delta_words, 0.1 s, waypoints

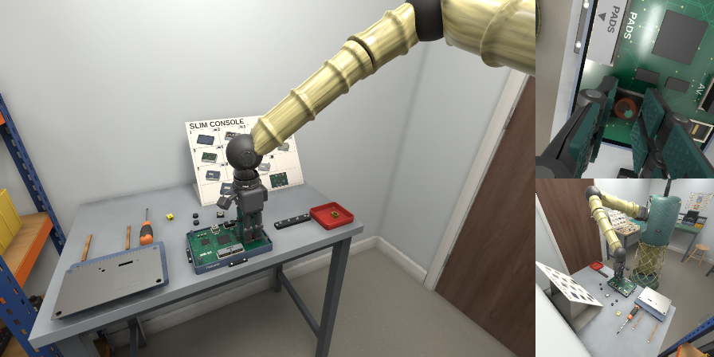R -44 428 539, 3 100 2, -43 0 90, 25. Base. Camera 472, 0 44 90, 100 -1 0

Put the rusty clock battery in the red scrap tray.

R left 2 near 1 tipaway 2 tipright 5 close 25 B500500500
